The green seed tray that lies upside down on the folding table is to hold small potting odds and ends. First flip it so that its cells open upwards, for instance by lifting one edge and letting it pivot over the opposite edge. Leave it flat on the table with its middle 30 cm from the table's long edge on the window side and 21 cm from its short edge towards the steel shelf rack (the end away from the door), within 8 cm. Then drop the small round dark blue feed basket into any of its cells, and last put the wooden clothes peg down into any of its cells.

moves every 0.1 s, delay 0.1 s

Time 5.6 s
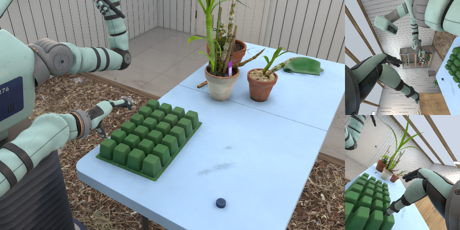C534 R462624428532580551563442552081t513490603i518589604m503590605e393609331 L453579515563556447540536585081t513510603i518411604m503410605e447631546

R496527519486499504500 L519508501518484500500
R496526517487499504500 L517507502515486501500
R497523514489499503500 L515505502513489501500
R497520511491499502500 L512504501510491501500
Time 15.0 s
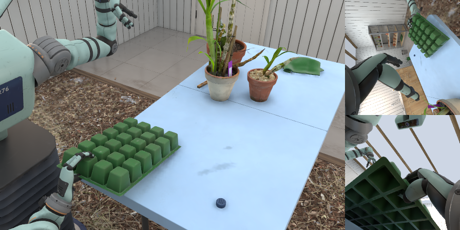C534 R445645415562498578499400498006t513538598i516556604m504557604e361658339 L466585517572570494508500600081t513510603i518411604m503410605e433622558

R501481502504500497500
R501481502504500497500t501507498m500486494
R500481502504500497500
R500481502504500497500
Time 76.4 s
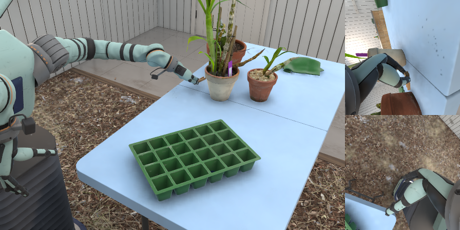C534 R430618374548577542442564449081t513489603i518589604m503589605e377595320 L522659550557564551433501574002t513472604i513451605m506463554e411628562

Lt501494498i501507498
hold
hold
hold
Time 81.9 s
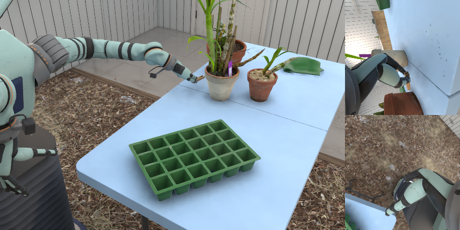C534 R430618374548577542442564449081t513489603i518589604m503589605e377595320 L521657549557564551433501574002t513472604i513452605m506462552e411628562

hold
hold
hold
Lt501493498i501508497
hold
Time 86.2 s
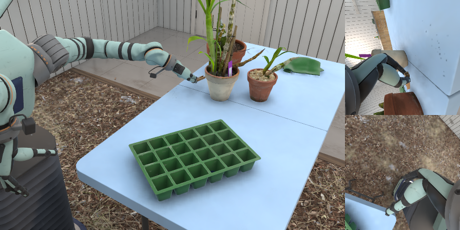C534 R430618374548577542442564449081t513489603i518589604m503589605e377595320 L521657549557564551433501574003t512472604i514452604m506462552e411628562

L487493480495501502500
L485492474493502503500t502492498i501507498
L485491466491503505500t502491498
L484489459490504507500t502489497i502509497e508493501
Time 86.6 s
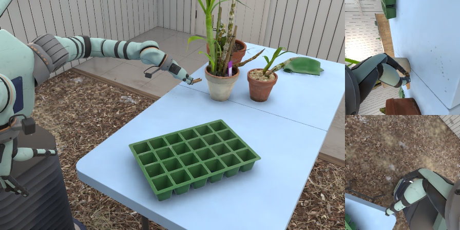C534 R430618374548577542442564449081t513489603i518589604m503589605e377595320 L516655540556569545434504575003t513472604i514452604m506462552e408626563

L484487453489505508500t501488496i502512495e513491501
L485485450487505510500t501487495i502514494e520492499
L486483449486505512500t502485494i503516493e525491498
L487482449486506512500t502483494i503517493e529490496
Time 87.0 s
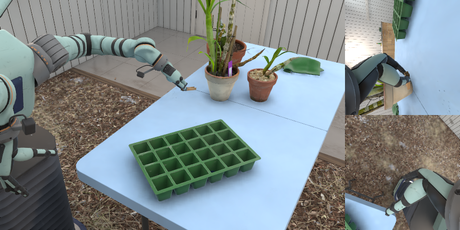C534 R430618374548577542442564449081t513489603i518589604m503589605e377595320 L509650519549582529438509578002t513472604i513452604m506462552e412624563

L488481449486506513500e532492494
L489479449485507514500t503484494e535490492
L490479449485507515500t506484494i497516492e536491490
L491480449485507516500e539492486
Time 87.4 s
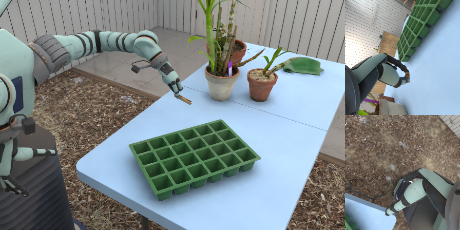C534 R430618374548577542442564449081t513489603i518589604m503589605e377595320 L503642495533594507443514581000t510470603i520454605m506462552e425619561

L491481449485508517500t509484494
L492484449484509517500i503515493
L495488450484508518500
L497493454486508518500
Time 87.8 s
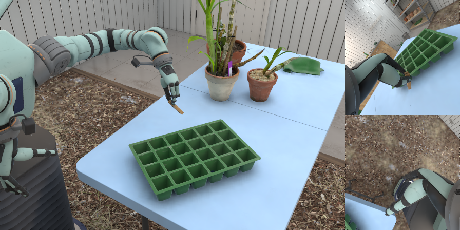C534 R430618374548577542442564449081t513489603i518589604m503589605e377595320 L499635471507598484449518584002t515472604i514453604m506462552e441616554

L498499464488507516500t500482493
L499504473489506513500
L500509484491505510500
L501513493494504507500
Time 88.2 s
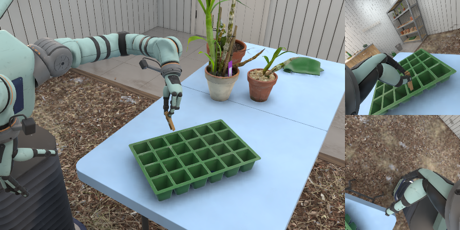C534 R430618374548577542442564449081t513489603i518589604m503589605e377595320 L497635454481593467453520586002t517472604i514453604m506462552e453617546

L501517498497502504500t499485495i502513495
L501520500t498487496i501511496
L501519501t498489496i501510496
L501516501t499493498i501507497
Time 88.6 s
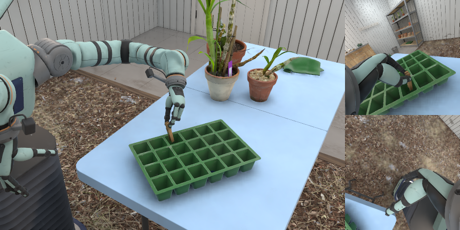C534 R430618374548577542442564449081t513489603i518589604m503589605e377595320 L498643451473589464455521587002t515472604i514452605m506462552e454623543

L500514501
L500512501t500495499i501505498
L500506501t500498500i500502500
Lt500500499i500499501
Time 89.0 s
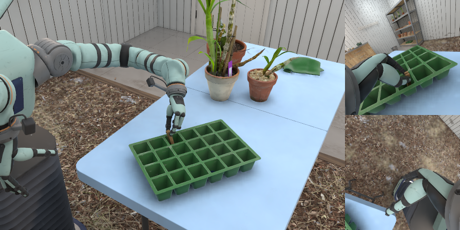C534 R430618374548577542442564449081t513489603i518589604m503589605e377595320 L498650451473589464455522587003t514472604i513452605m506462552e453627543

Lt500501499i500499500
Lt500502500i500499500
Lt500502500i500498499
Lt500505500i499494500m500500501
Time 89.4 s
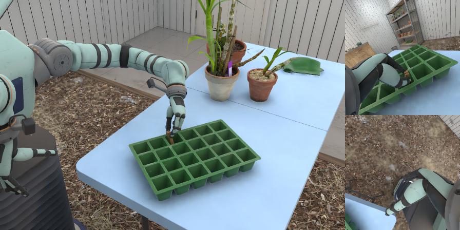C534 R430618374548577543442564449081t513489603i518589604m503589605e377595320 L498651451473589464455522586005t514474604i513450605m506462552e453627543

Lt499504500m500500502
Lt499503500m500500505
Li500498500m500502505
Li500499500m500501506
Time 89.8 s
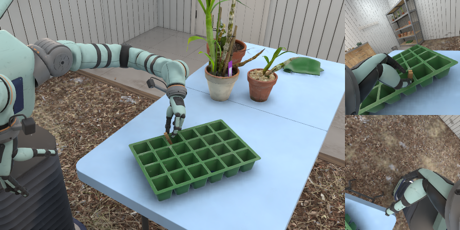C534 R430618374548577543443564449081t513489603i518589604m503589605e377595320 L498651451473589464455522586012t514478604i513445605m506463554e453627543

Lm500500504
Lm500499503
Lm500500502
Lm500500502
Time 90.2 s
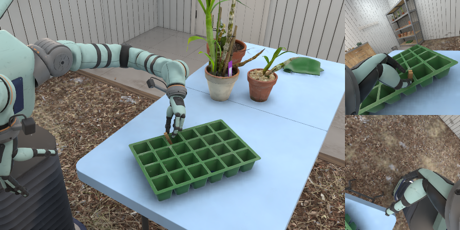C534 R430618374548577543442564449081t513489603i518589604m503589605e377595320 L498651451473589464455522586012t513478604i513444605m506463561e453627543

hold
hold
hold
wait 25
L500490501
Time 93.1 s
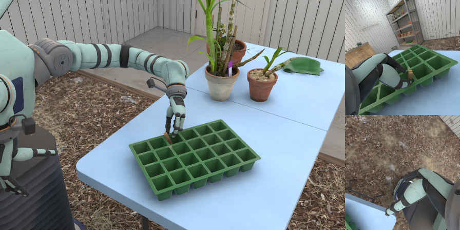C534 R430618374548577543442564449081t513489603i518589604m503589605e377595320 L498651451473589464455522586012t513478604i513444605m506463562e453627543

L500481502
L497473504
L492466505t499503500i500496500
L483465508t499509500i500491500
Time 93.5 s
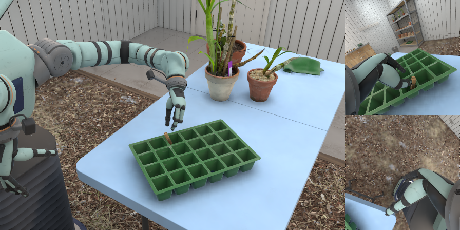C534 R430618374548577543442564449081t513489603i518589604m503589605e377595320 L498642452473589464455522586012t513478604i513444605m506463562e453623544

L475466510t500503500i500497500
L472471510t500506500i500494500e489495510
L474478510t500502500i500498500
L479484508t500508500i500492500
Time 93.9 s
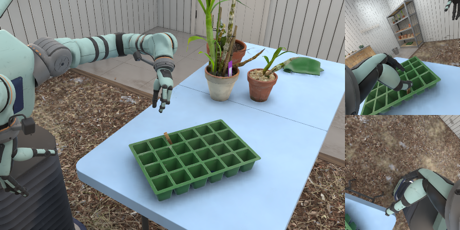C534 R430618374548577543443564449081t513489603i518589604m503589605e377595320 L487628456474589463454522586021t513484604i513437605m506463562e449618549

L484488506t500512500i500488500
L491493503t500516500i500484500
Lt500518500i500483500
Lt500516499i500485498
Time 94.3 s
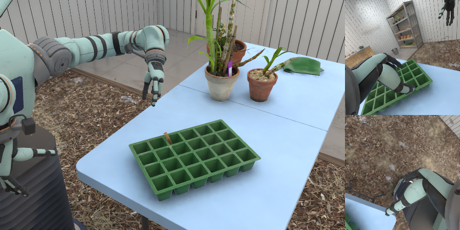C534 R430618374548577543442564449081t513489603i518589604m503589605e377595320 L482625458473589464455522586042t512497604i513423606m506463562e446618551

hold
hold
hold
hold
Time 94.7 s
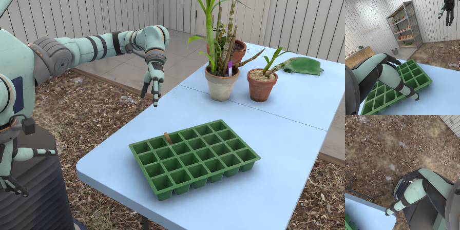C534 R430618374548577543442564449081t513489603i518589604m503589605e377595320 L482625458473589464455522586060t512510603i512411604m506463562e446618551

hold
hold
hold
hold
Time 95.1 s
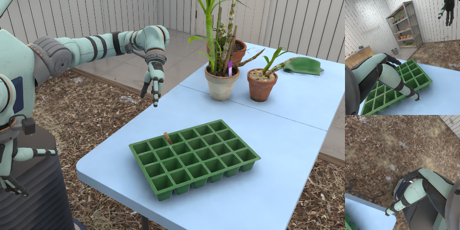C534 R430618374548577543442564449081t513489603i518589604m503589605e377595320 L482625458473589464455522586061t512510603i512411604m506463562e446618551

hold
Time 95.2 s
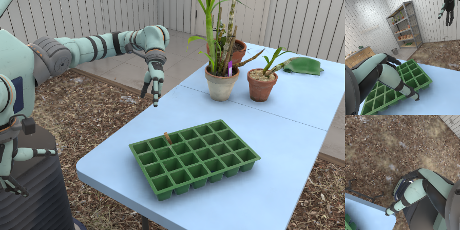C534 R430618374548577543442564449081t513489603i518589604m503589605e377595320 L482625458473589464455522586061t512510603i512411604m506463562e446618551

hold
hold
hold
hold
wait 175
done
